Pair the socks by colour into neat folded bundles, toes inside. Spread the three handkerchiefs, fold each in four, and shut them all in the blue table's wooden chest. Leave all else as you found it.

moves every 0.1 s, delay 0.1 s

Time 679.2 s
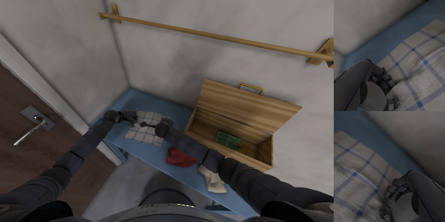C551 R497672354493600503521499598020t515525625i521560626m504562625r488560622l472561609e561620282 L449672367506600498469500405023t515476625i521440625m504435625r487440622l472438609e409614271 E500552

Rt500507499i500495500m500496500r500494500l500495500 L500507500i500505500r500506500l500506500
Rt500508499i500494500m500495500r500494500l500495500 L500506500i500505500m500505500r500506500l501506500
Ri500494500r500494500l500495500 L500506500i500506500r500506500l501506500
R502506500t500505500i500494499m500496500r500494500l500495500 Li500506499m500504500r500506500l500506500
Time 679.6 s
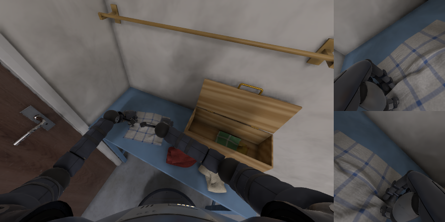C551 R497672354493600503521499598008t516532624i521554626m504556625r488553622l472555609e561620282 L449672366506600499469500405016t515475624i521446626m504442625r487447622l472445609e409614271 E500552

Rt499505500i500494498m500496500r500495500l500495500 L499507499i500506499m500504501r500505500l500505500
Rt499505500 Li500504499
Rt499506500m500496501 Lm500504501
Rt499501500m500496501 L500508499m500504501
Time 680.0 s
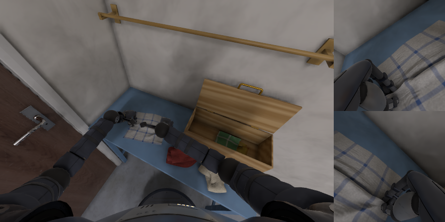C551 R497672354493600503521499598001t516535625i522549625m504552625r487547622l472549609e561620282 L449672367506600499469501405009t515474624i521452625m504447625r487453622l472451609e409614271 E500552

R501507500m500496500 Lm500504501
R501508500t500507498i499499500m500500499 L499508499m500504501
Rt500514496i499497499m500499499 Lt500491499i500502499m500499500
R502507500t501520494i499493497m500498498 Lt501484498i499506498m500499500
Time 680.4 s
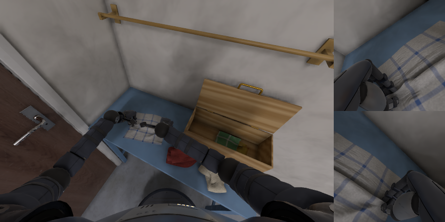C551 R496672354493600503521499598000t516535625i521549625m504550625r487547622l472549609e561620282 L449672367506600499469501405006t515474624i521453624m504454624r487453622l472451609e409615271 E500552

Rt501520493 Lt501480496i499508497m500500499
hold
Ri499491496 Lt501484495m500503499
Lm500504499
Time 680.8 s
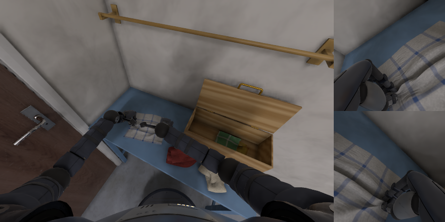C551 R497672354493600503521499598000t516537625i522551625m504551625r487547622l472549609e561620282 L449672367506600499469500405000t515468624i521455624m504452624r487453622l472451609e409614271 E500552

hold
Lt501483495
L499507500
hold
R502507501
Lm501503499
L500508500
hold
R502506501500500499500
hold
R502507501
L499507500500500500500
hold
